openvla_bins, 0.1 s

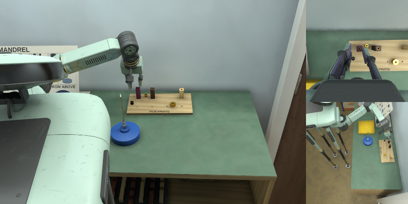R -77 -85 1318, 6 52 85, 100 1 -7, 31. Base. Camera 830, -4 -79 -61

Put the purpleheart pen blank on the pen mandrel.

129 128 129 128 128 128 65 128 128 128
